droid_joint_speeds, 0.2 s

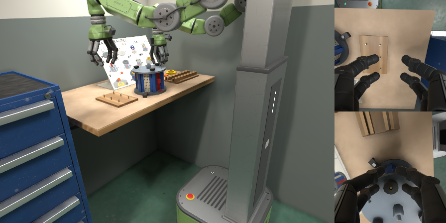R joints -24 -8 48 70 125 142 -19, 457 -31 945, -1 0 -100, -98 22 1, 17, tips 18 -16 147, 18 17 147, -18 29 147, -18 -29 147. L joints 22 -23 77 59 61 -149 -52, 441 345 1013, 0 -1 -100, 1 100 -1, 39, tips 18 27 146, 18 -28 146, -18 -28 147, -18 28 147. Torso joints 815. Base. Camera -370 907 1179, 59 -70 -40, -78 -63 -4

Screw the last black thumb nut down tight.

[0.02, -0.01, 0.27, -0.38, 0.18, -0.26, -2.02, 0.87, 0.000, 0.000, 0.000, 0.000, 0.000, 0.000, 0.000, 0.000, 0.000, 0.000, 0.000, 0.000, 0.00, 0.00, 0.00, 0.00, 0.00, 0.00, 0.00, 0.69, 0.000, 0.000, 0.000, 0.000, 0.000, 0.000, 0.000, 0.000, 0.000, 0.000, 0.000, 0.000, 0.000, 0.000, 0.000, 0.00]
